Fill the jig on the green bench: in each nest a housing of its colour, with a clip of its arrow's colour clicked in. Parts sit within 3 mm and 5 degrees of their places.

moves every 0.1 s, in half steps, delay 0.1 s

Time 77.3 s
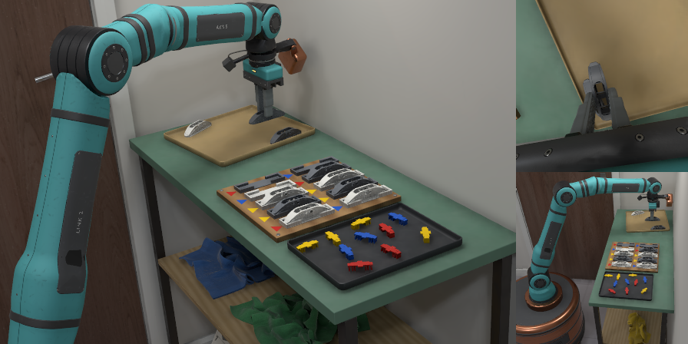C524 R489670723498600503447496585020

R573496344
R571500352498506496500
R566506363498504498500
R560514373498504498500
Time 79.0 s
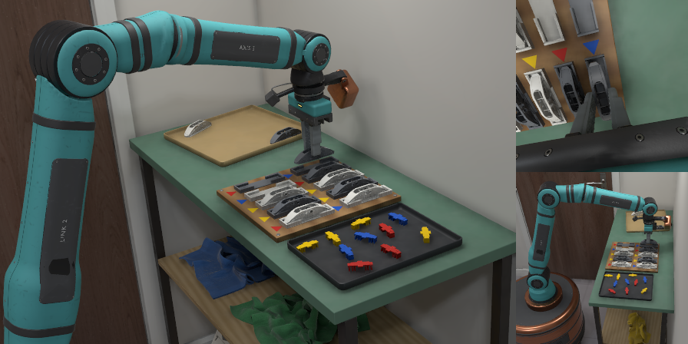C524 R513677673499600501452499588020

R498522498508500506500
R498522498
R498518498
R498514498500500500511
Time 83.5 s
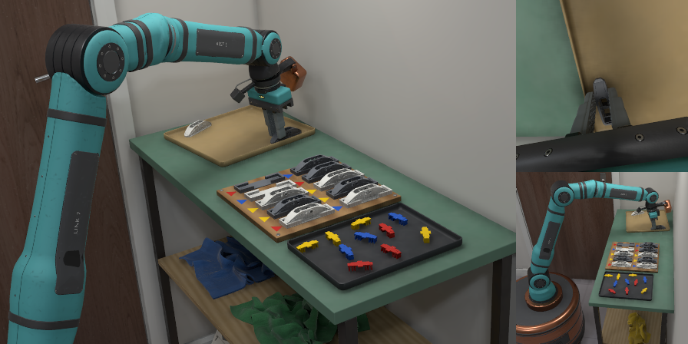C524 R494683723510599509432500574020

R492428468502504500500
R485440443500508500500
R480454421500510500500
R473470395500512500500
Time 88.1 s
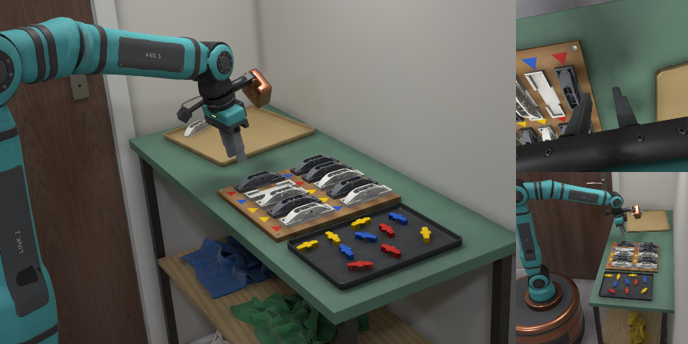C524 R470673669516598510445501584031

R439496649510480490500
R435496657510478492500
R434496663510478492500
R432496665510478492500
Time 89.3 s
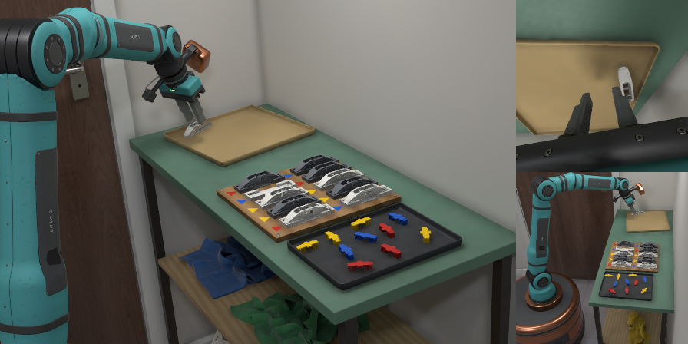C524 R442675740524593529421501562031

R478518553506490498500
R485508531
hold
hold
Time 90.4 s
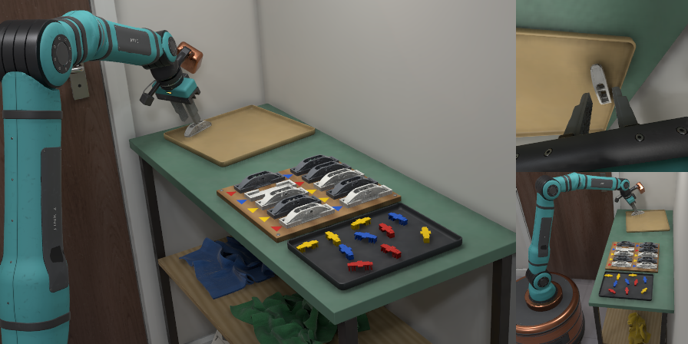C524 R439679749523591533418500558031

R500524498
R500528498
R500522498
hold
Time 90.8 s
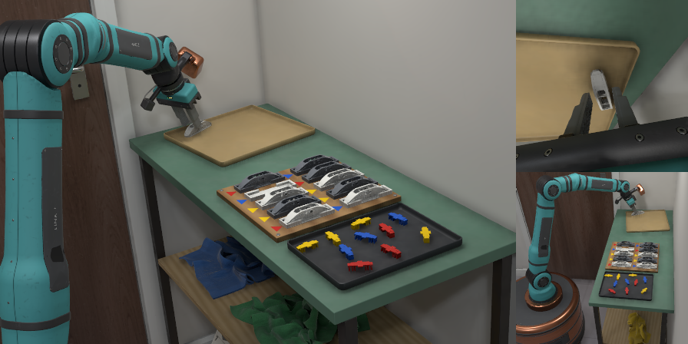C524 R439683749523591533418500558031

hold
R498498496500500500469
hold
hold
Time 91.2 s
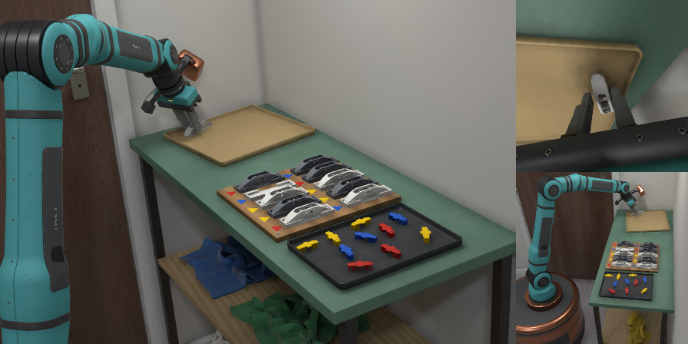C524 R439684749523591533418500558021

hold
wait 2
R500472498
R500448498
R504430490500502500500
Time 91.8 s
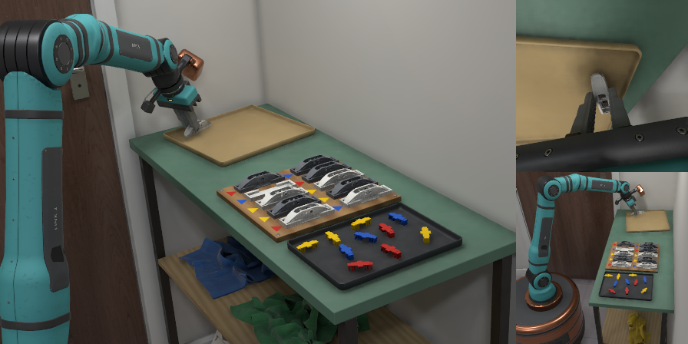C524 R439683749523591533418500558020

R509430478500504500500
R518440457500508500500
R525454439500510498500
R534470418500512498500
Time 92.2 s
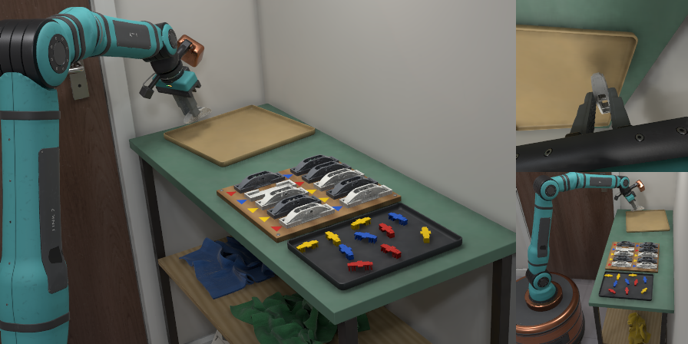C524 R440673745524591533420500560020

R539482400500514498500
R549492384500516500500
R552494371500516500500
R557496361500516500500
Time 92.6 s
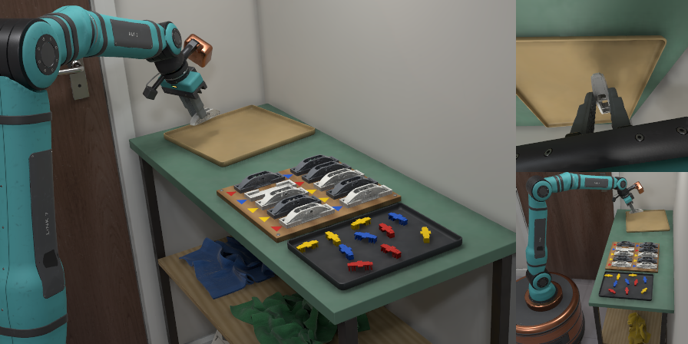C524 R447670730527591531424500565020

R561496351500518500500
R565498345500518500500
R568498339498518500500
R568498337498518500500
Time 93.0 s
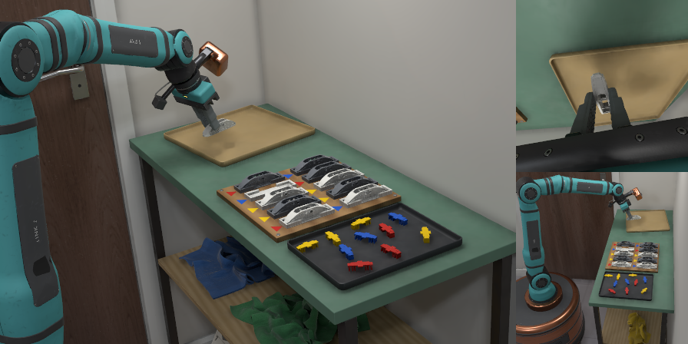C524 R457670707529591529431499572020

R568498335498518498500
R566496337500520498500
R566496339500518498500
R563498347498518500500
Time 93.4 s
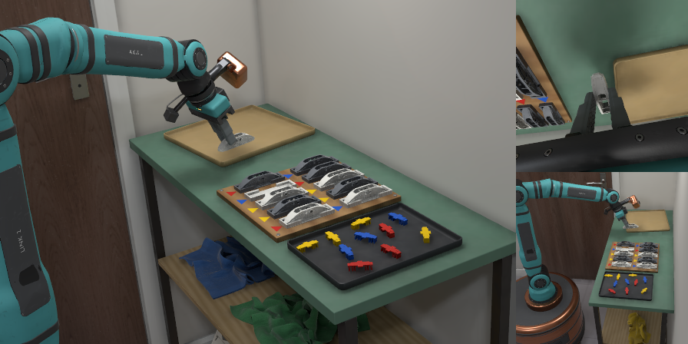C524 R467670682532591526438499579020

R561502355498518500500
R556508367498518500500
R550514377498516498500
R543522394498514498500
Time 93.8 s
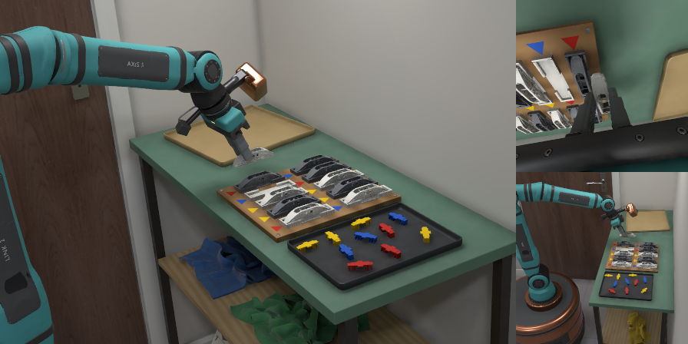C524 R477671660534591523446499584020

R538526408498512498500
R529524431500510500500
R522518451500508500500
R511510471
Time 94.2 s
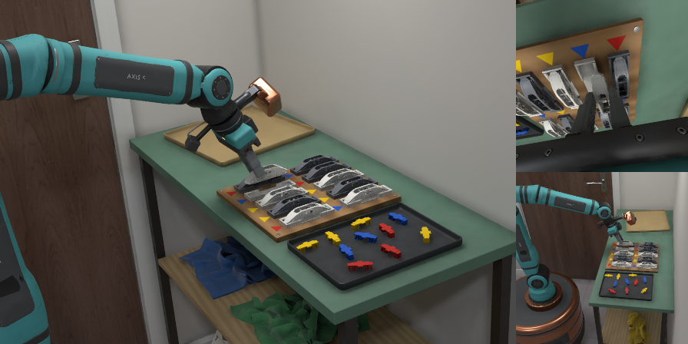C524 R483675646535591520451500587020

hold
R500500494
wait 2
R500508498
R500518498
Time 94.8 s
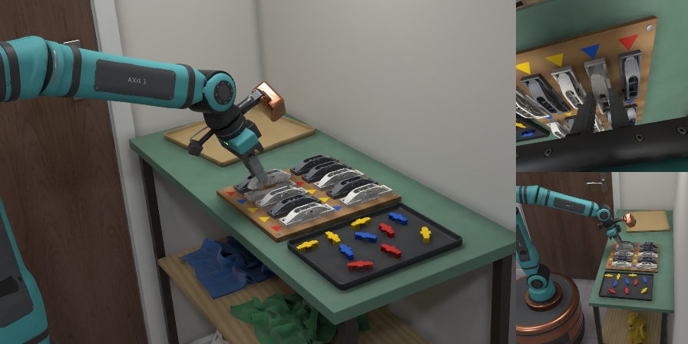C524 R484676644536591519453500588020

R500526498
R500526500
R498520500
R498514500500500500511
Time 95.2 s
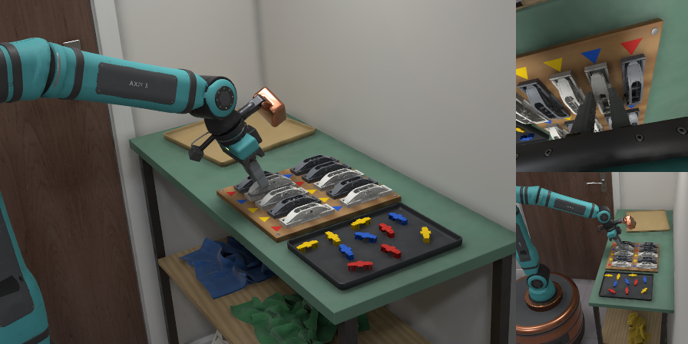C524 R484679643536591519453500588020

hold
hold
hold
hold
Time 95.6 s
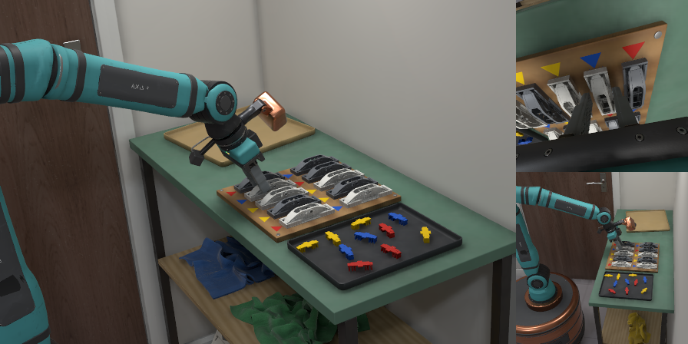C524 R484682644536591519453500588031

hold
R502482496498500502500
R508466494498500502522
R525454483496498506500
R543454474494496508500
R566462459493494512500
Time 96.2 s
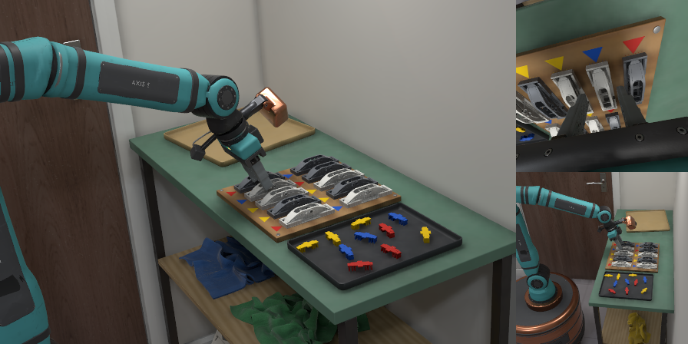C524 R485678643534592519452500588053

R588472448493494514500
R605482437491494516500
R621490428489492519500
R630496422489492519500
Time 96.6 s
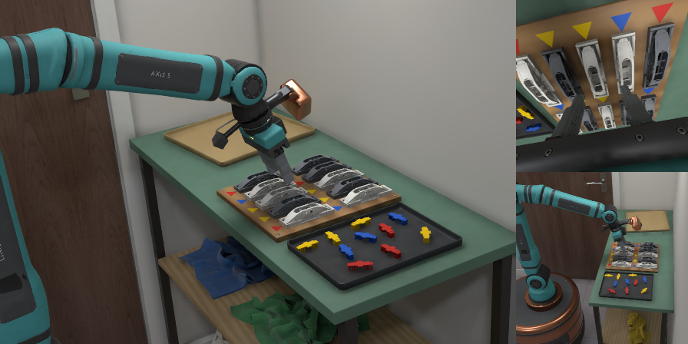C524 R497673636527595516450500586053

R638498417487490519500
R640500415487492519500
R640504417487492519500
R634514420487492519500
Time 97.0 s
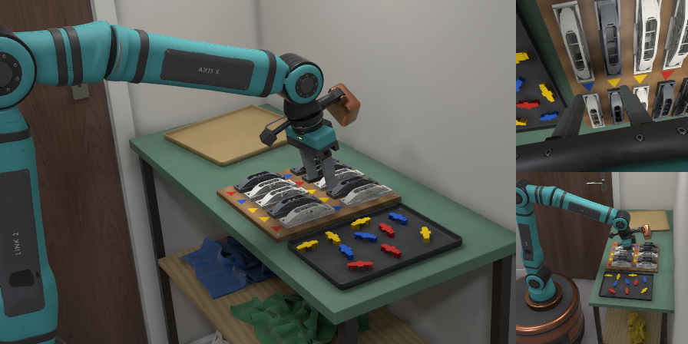C524 R518673624516598511445500584053

R627526424487492517500
R613536433487492515500
R597542441489494513500
R574538454490494510500
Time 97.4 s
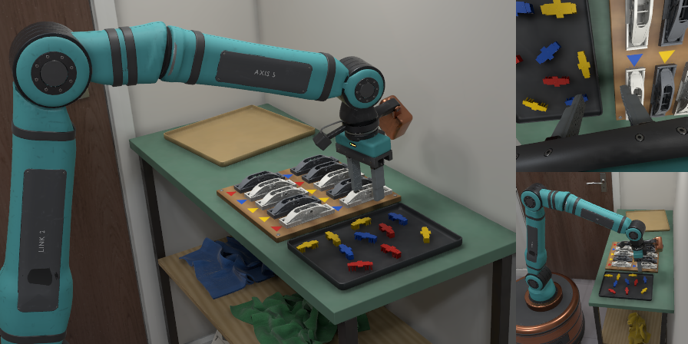C524 R539676612505600505442499581053

R553530467
R531516480496498504500
hold
hold
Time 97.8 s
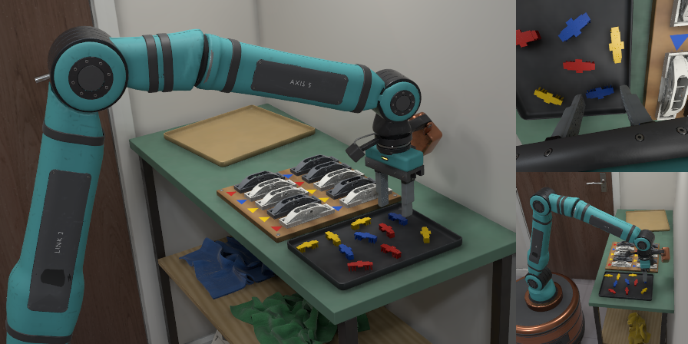C524 R549682605500600501440500580053

hold
hold
R498498500
hold
R496498500
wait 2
R498506502
R498514502
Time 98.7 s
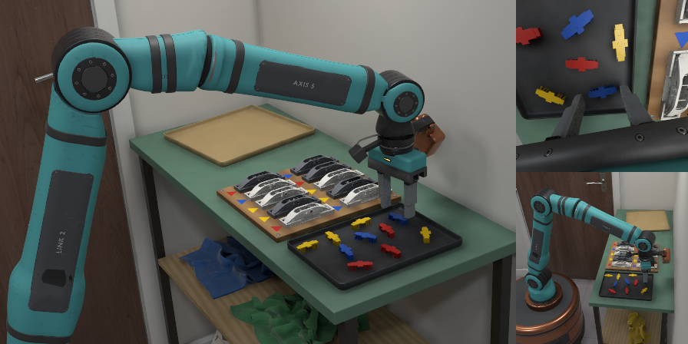C524 R550682605500600500440500580053

R498518502
R498516502
hold
R498504500
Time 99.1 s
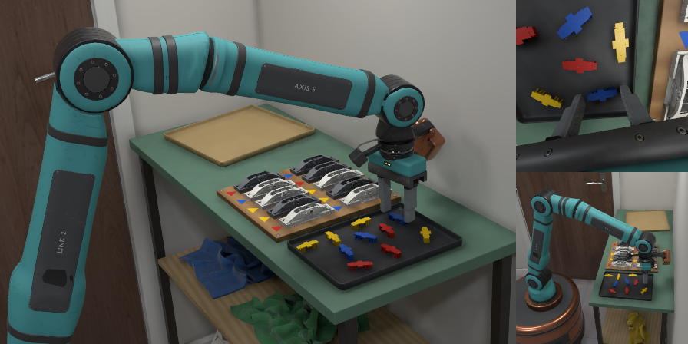C524 R550685605500600500440500580053

hold
R498498500500498500460
R498496500500498500460
R498496500500498500460
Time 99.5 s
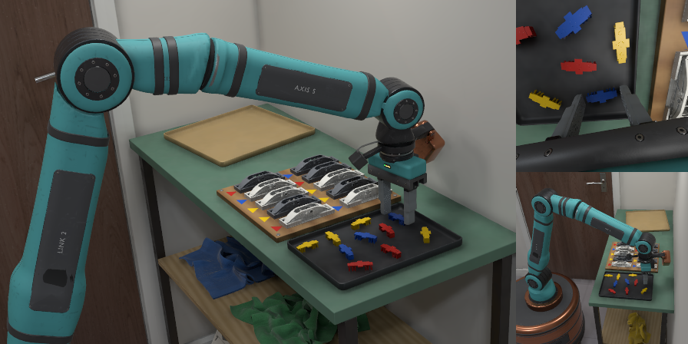C524 R550686605500600500440500580043

R498498500500500500490
R498498500500500500490
R498498500500500500490
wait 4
R496468504500496498500
R494440508500490498500
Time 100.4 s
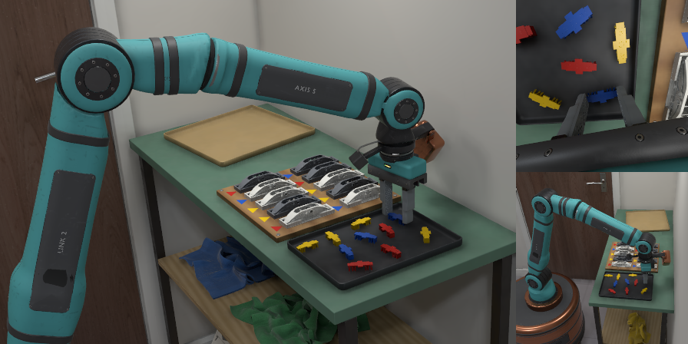C524 R550686605500600500439500579043

R485420527500478498500
R474420545500464500500
R461434572500452500500
R450448590500442500500
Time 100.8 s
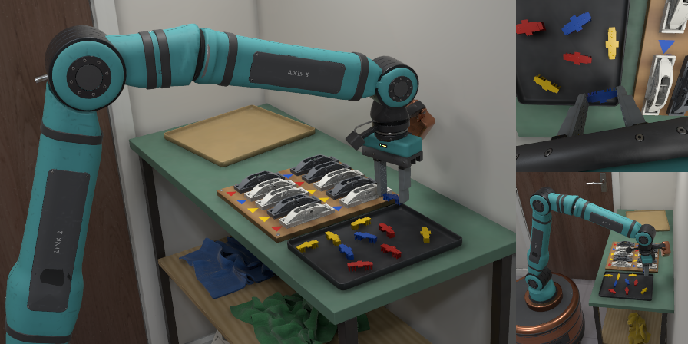C524 R548675610500600500430500571043

R437466611500434500500
R430482625500428502500
R424492638500424502500
R423496644500422502500
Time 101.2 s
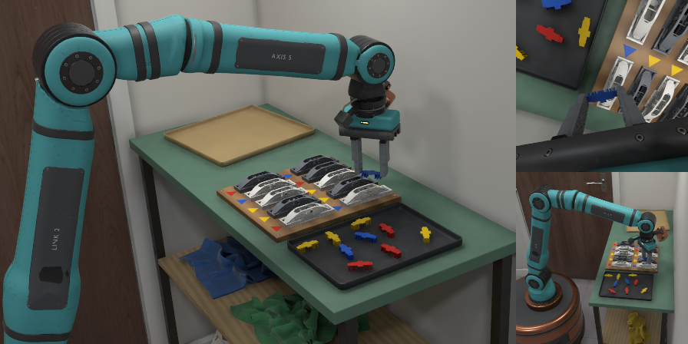C524 R538670627500600500409501542043

R421498646500422500500
R421502644502422500500
R423508640502424500500
R428516632502428502500
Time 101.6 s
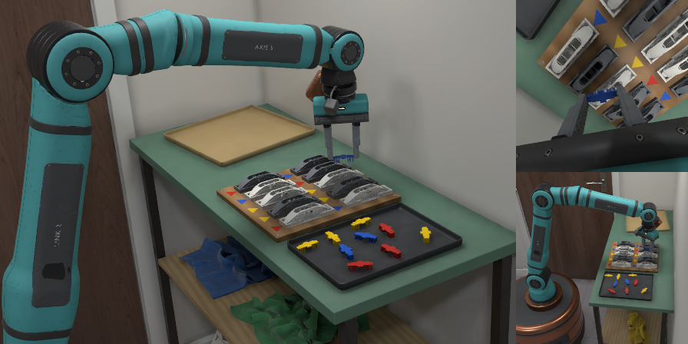C524 R526670650501600499400501500043

R435524617500432502500
R445528603500440502500
R456524578502450500500
R469518558502462500500
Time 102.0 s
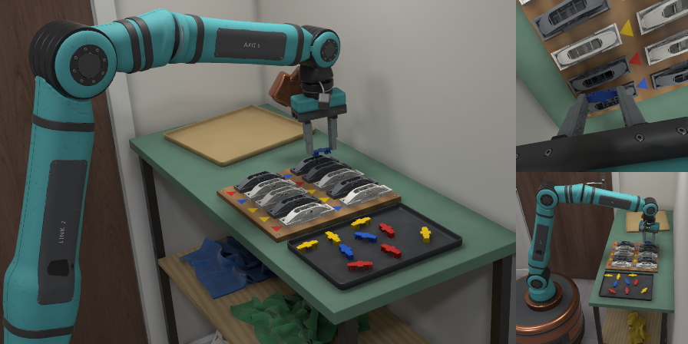C524 R517674668500600499406500465043

R481510531
R491504514
hold
hold
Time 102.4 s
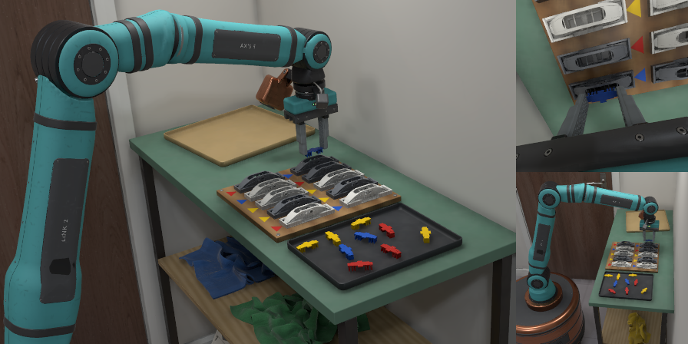C524 R514676674500600500412500453043

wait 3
R500496496
hold
hold
R500504496
R502510496
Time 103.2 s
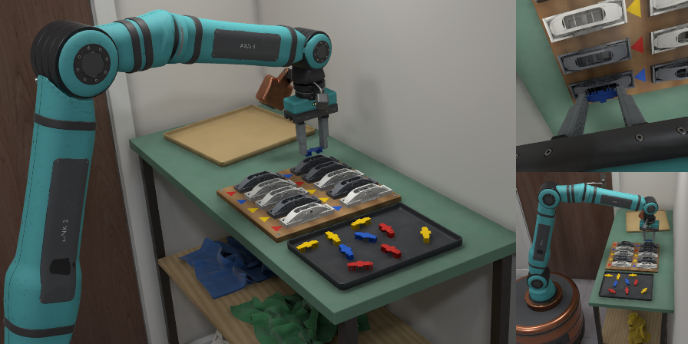C524 R514675674500600500412500453043

R502516496
R500516496
R498514498
R498512498
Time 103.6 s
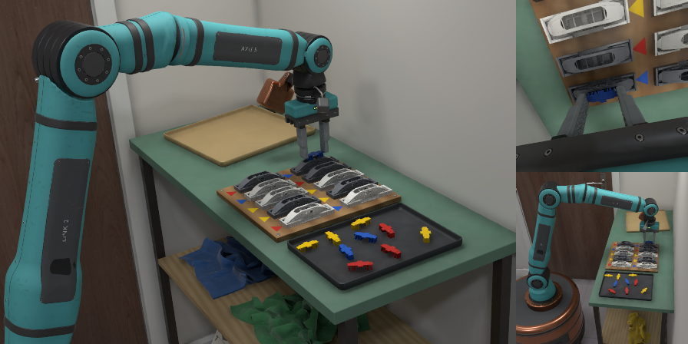C524 R514678673500600500412500453043

hold
hold
hold
hold
R500514498
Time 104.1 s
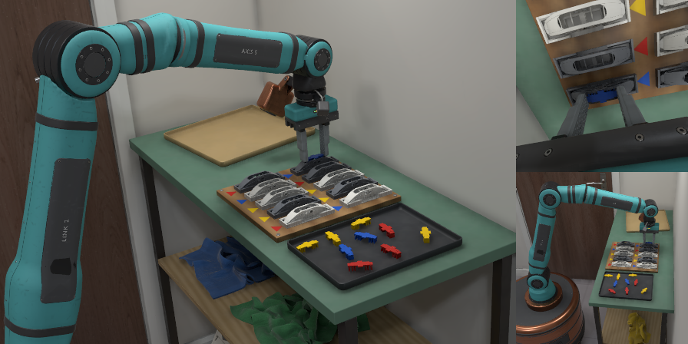C524 R514680673500600500412500453043

R500530498
R500532498
R500528498
R500510498
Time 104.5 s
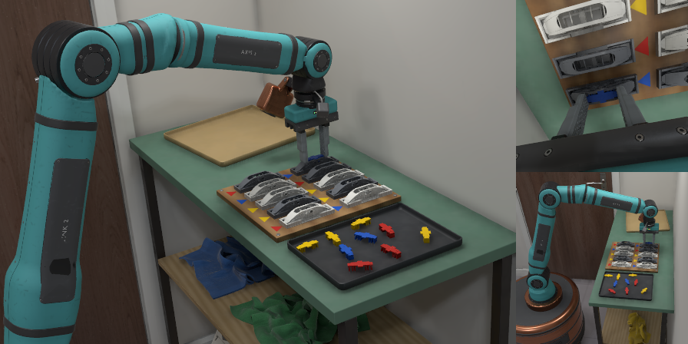C524 R514680674501600501412501453043

R500492498
R500488498
hold
R498488496
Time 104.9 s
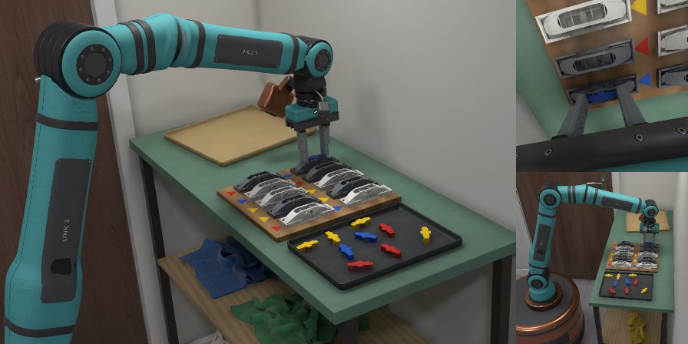C524 R514680674500600500412500453043

hold
hold
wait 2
R500502498
R500506498
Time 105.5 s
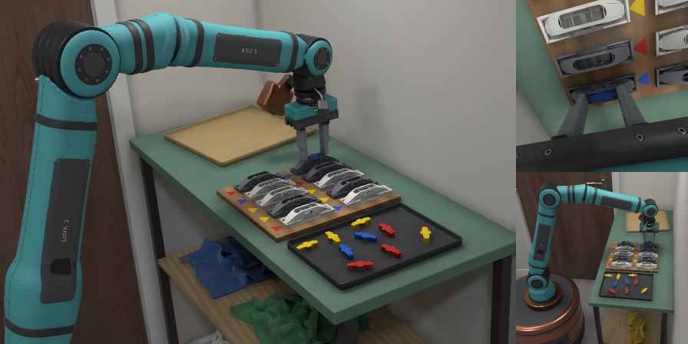C524 R514679673500600500412500453043

hold
R500504498500500500510
hold
hold
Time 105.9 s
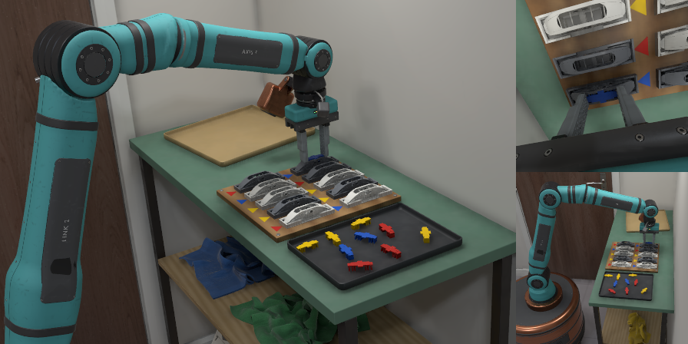C524 R514680674500600500412500453049

hold
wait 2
R500484494500504500500
R501472488500510500500
R509462472500524500500
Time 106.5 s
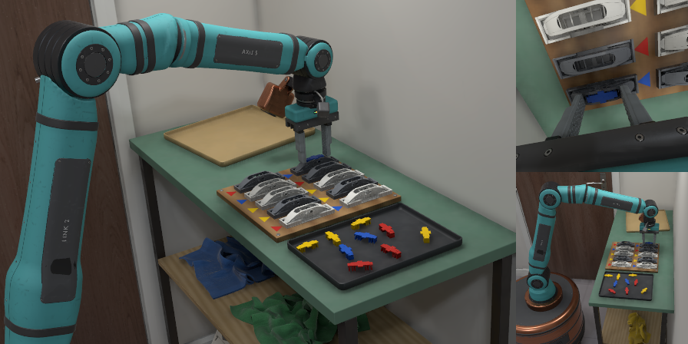C524 R514680673500600500411500454053

R516462453500536500500
R525468431500550500500
R532474410500560500500
R537482390500568500500
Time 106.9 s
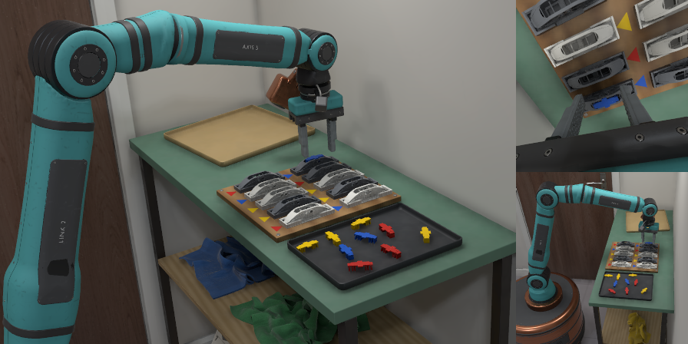C524 R517674666500600500404500472053

R542488376500574500500
R550494363500578500500
R553496353500580500500
R555498347500582500500
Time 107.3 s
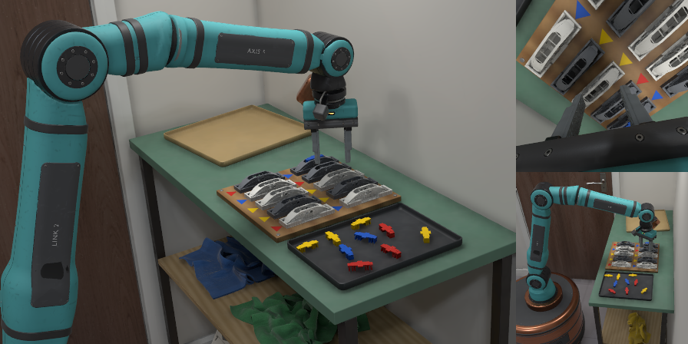C524 R524673647500600500401500512053

R555498345498582498500
R555500347498582498500
R553504351498582498500
R549512357498578500500
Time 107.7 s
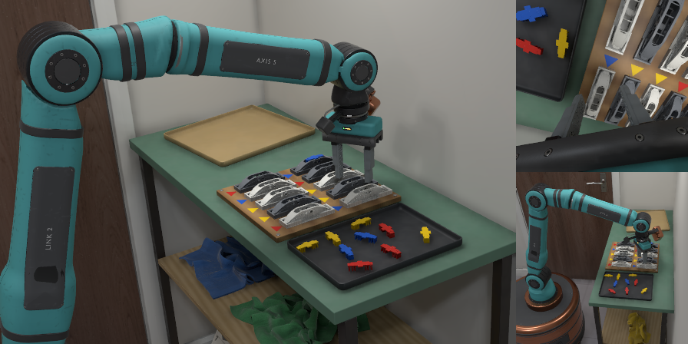C524 R532673624500600501416499554053

R546524368498574500500
R541534384498568500500
R535542400498562498500
R526538423498550498500
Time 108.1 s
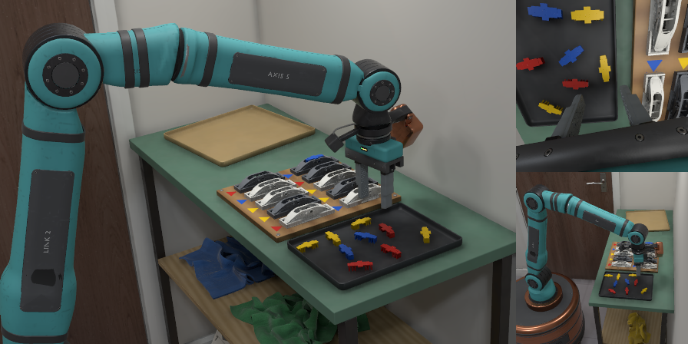C524 R540677603499600501444499583053

R519530445500536498500
R510518467500522498500
hold
hold
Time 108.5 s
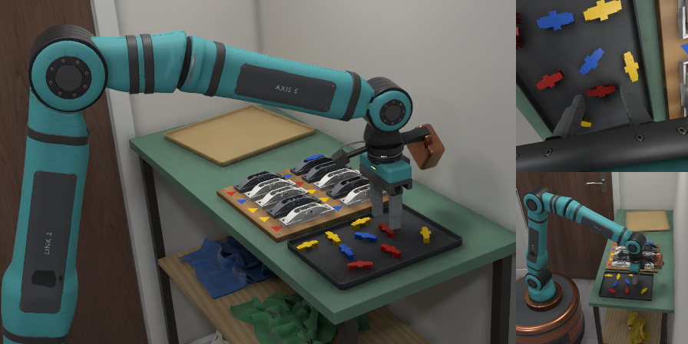C524 R543682594500600501461499592053

hold
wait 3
R498496504
hold
hold
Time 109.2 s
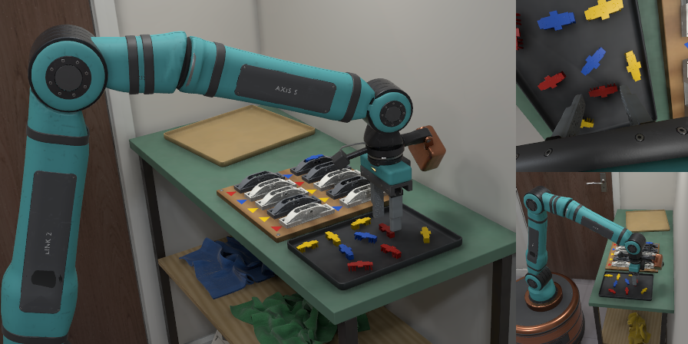C524 R543682594500600500462500593053

hold
R498498500
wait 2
R496506500
R496514500
R496518500
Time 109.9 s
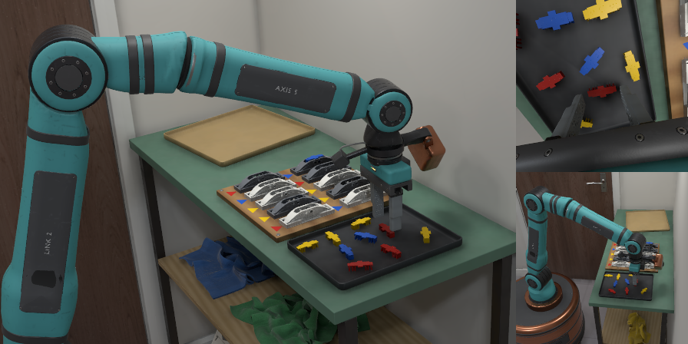C524 R543682594500600500462500593053

R498518500
hold
hold
hold
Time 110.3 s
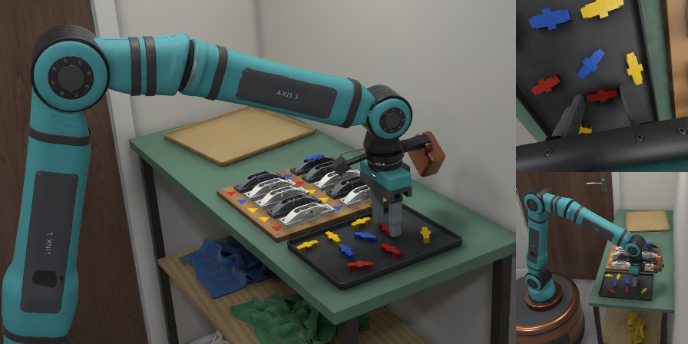C524 R543685594500600500462500593053

R498498500500500500460
R498498500500500500460
R498498500500500500460
R498498500500500500490
R498498500500500500490
R498498500500500500490
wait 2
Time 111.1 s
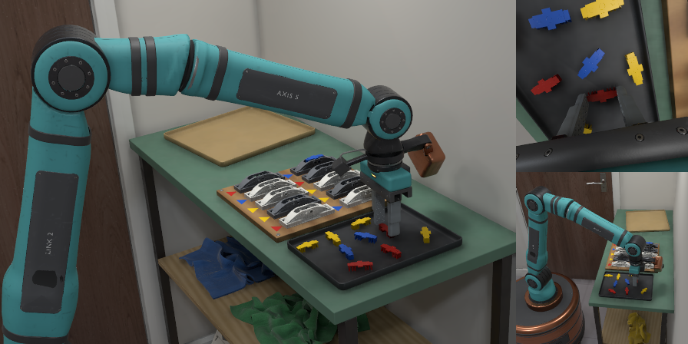C524 R543686594500600500462500593043

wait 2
R496468502500504500500
R490442508500508500500
R479420521500520500500
R464420536500530500500
R446432553500544500500
